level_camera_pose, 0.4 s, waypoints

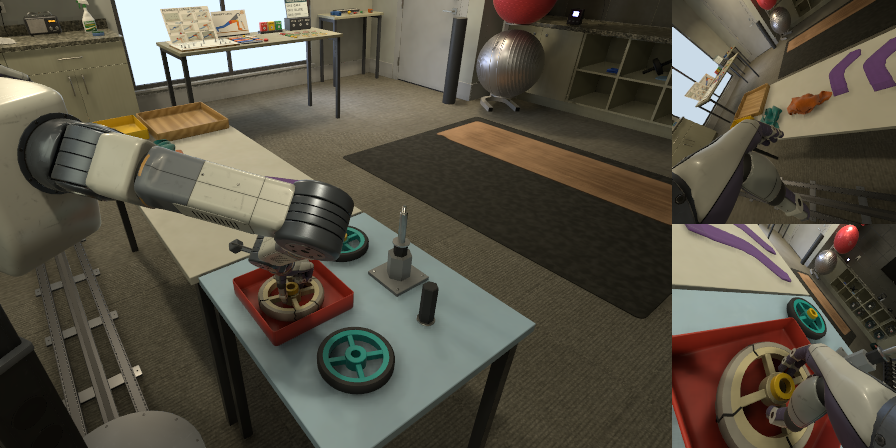R -114 729 833, 0 100 -1, 40 1 92, 51, tips 15 13 124, 24 80 125, 6 79 125, -10 42 57, -22 41 52. L -867 368 1179, 0 100 0, -40 0 -92, 96, tips 15 12 123, 21 -106 124, 4 -106 125, -13 -107 122, -28 -104 102. Base. Camera 765, 0 54 84, 100 0 0
R471682458500600499540501592051t500500500i500500500m500500500r500500500l500500500 L283592545500600500460500408096t500500500i500500500m500500500r500500500l500500500 B500500500

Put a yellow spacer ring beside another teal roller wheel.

R471679458500600499539500592033t500512500i499489500m500490500r500498510l501497508
